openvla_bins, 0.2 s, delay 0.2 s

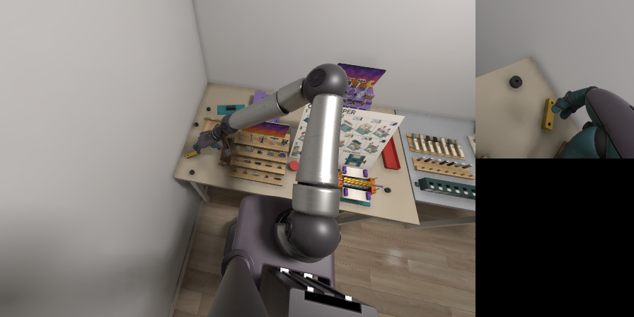R -142 -44 875, -2 29 96, -99 13 -6, 84, tips 15 -3 125, 23 96 126, 6 96 125, -10 40 66, -21 39 59. Base. Camera 880, 0 -43 -90

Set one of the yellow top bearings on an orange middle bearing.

106 127 136 130 121 115 223 128 128 128 128 128 128 128 128 128 128 128 128 128 128 128 128 128 128
